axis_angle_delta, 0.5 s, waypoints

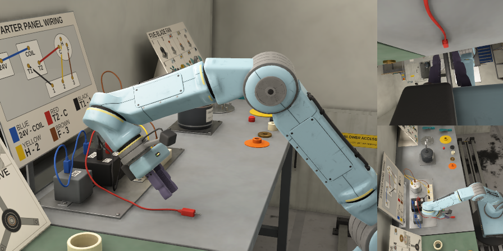R 487 141 51, -65 3 -76, -4 -100 0, 22. Base. Camera 160 1040 481, 28 -91 -29, -95 -30 0

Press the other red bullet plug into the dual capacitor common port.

position: -3.3 -0.3 -2.6
base: 0.0 0.0 0.0
